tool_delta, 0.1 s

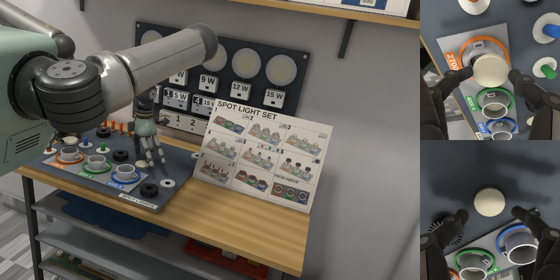R -169 564 1046, 1 100 0, 63 -1 -77, 56, tips 0 -37 145, 23 103 129, 0 36 147, -23 102 129. L -425 529 1044, 0 100 1, 60 -1 80, 45, tips 0 33 145, 23 -94 136, 0 -30 146, -23 -91 138. Base. Camera 626, 5 41 91, 99 -13 0

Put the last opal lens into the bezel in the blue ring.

R500500500500500500501t500499500i500500500m500500500r500500500 L487490512501499498485t500497500i500498498m500505499r500500500 B500500500
